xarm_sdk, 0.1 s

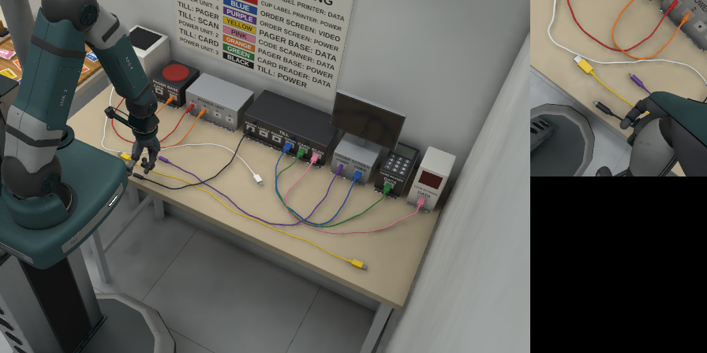R 75 290 925, -6 -60 -80, 8 79 -61, 39, tips 15 10 116, 15 85 117, 6 43 74. Base. Camera 775 -483 2039, -26 62 -74, 89 45 6
arm.set_servo_cartesian([74.8, 290.2, 924.5, -142.7, 0.0, 174.2])
arm.set_gripper_position(347)
arm.move_thumb(15.1, 9.7, 115.9)
arm.move_index(14.6, 84.6, 116.9)
arm.move_middle(6.1, 43.1, 74.5)
base.move(0.0, 0.0, 0.0)

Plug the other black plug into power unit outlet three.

arm.set_servo_cartesian([74.8, 290.3, 924.3, -142.7, 0.0, 174.2])
arm.set_gripper_position(350)
arm.move_thumb(15.0, 9.6, 115.9)
arm.move_index(14.6, 84.4, 116.8)
arm.move_middle(6.4, 43.7, 74.0)
base.move(3.2, 0.0, 0.0)
